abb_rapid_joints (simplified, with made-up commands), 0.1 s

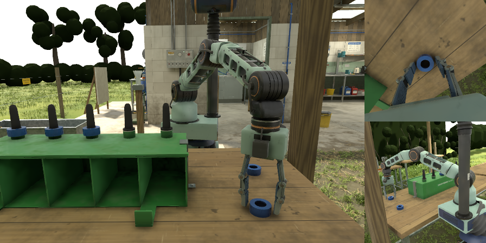R joints -28 59 -8 51 7 70 42, 634 282 31, 0 0 -100, 34 94 0, 64. Torso joints 249. Base. Camera 1193 180 350, -96 -16 -21, -16 99 -1
MoveAbsJ [-28.2,59.2,-7.7,51.2,7.2,69.9,41.8], v10, fine, tool0;
g_MoveTo 63.9;
Set_torso [248.9];
Set_base [0.0,0.0,0.0];

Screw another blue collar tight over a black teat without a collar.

MoveAbsJ [-28.3,59.3,-7.7,51.6,7.2,69.3,41.8], v50, fine, tool0;
Set_base [-0.2,-0.1,0.0];
